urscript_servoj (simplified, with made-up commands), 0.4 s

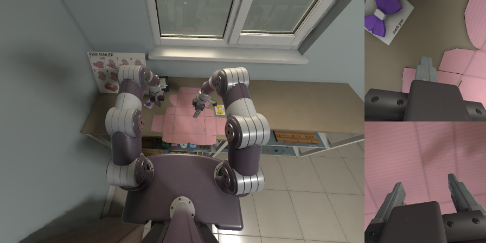R joints -10 41 26 80 23 32 -99, 500 -64 69, 1 21 -98, 100 0 1, 80. L joints 1 52 15 74 0 39 -1, 548 197 64, 1 0 -100, 0 -100 0, 0. Torso joints 684. Base. Camera 9 4 782, 49 2 -87, 5 -100 0
right: servoj([-0.1748, 0.7238, 0.4461, 1.3909, 0.3951, 0.5661, -1.7259])
right: rq_move(38)
left: servoj([0.0178, 0.9076, 0.2536, 1.2917, 0.0038, 0.6768, -0.0173])
left: rq_move(255)
set_torso([0.684])
set_base([0.000, 0.000, 0.0000])

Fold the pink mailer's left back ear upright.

right: servoj([-0.1755, 0.7103, 0.4444, 1.3960, 0.3891, 0.5754, -1.7183])
left: servoj([0.0184, 0.8917, 0.2567, 1.2965, 0.0038, 0.6847, -0.0179])
set_torso([0.658])
set_base([0.000, 0.000, 0.0005])
